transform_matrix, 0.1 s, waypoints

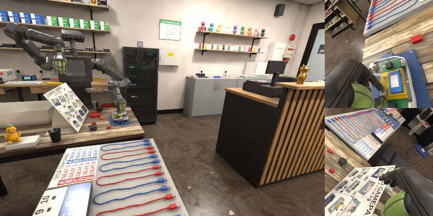R 425 -45 1106, 0 0 -100, 100 0 0, 96, tips 15 -12 123, 21 106 124, 4 106 125, -13 107 122, -28 104 102. L 562 312 804, 0 0 -100, -95 -32 0, 1, tips 13 -36 123, 16 -59 125, 7 -43 69, -9 -40 61, -21 -39 55. Base. Camera 1747 137 1244, -86 40 -32, 41 91 4
right matrix: 0.000 1.000 -0.002 0.425 1.000 0.000 -0.002 -0.045 -0.002 -0.002 -1.000 1.106; gripper: 0.096; thumb: 0.015 -0.012 0.123; index: 0.021 0.106 0.124; middle: 0.004 0.106 0.125; ring: -0.013 0.107 0.122; little: -0.028 0.104 0.102
left matrix: 0.319 -0.948 -0.004 0.562 -0.948 -0.319 -0.002 0.312 0.001 0.004 -1.000 0.804; gripper: 0.001; thumb: 0.013 -0.036 0.123; index: 0.016 -0.059 0.125; middle: 0.007 -0.043 0.069; ring: -0.009 -0.040 0.061; little: -0.021 -0.039 0.055
base: 0.000 0.000 0.000

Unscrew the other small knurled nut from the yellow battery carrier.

right matrix: 0.000 1.000 0.000 0.424 1.000 0.000 -0.001 -0.045 -0.001 0.000 -1.000 1.106
left matrix: -0.337 -0.942 -0.013 0.565 -0.942 0.336 0.009 0.315 -0.004 0.015 -1.000 0.804; gripper: 0.005; thumb: 0.013 -0.033 0.123; index: 0.016 -0.062 0.125; middle: 0.007 -0.043 0.070; ring: -0.010 -0.041 0.062
